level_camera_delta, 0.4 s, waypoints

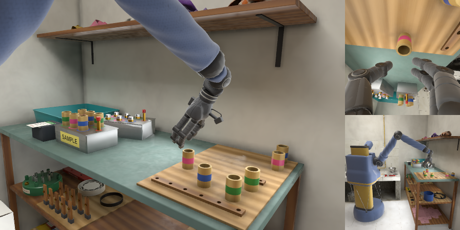R 49 256 869, -37 87 32, -60 4 -80, 48, tips 0 -37 176, 15 33 178, -15 33 178. Base. Camera 372, 0 19 98, 100 -2 0

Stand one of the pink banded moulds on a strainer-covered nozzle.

R521504488498500504499t500501500i500501500m500501500 B500500500
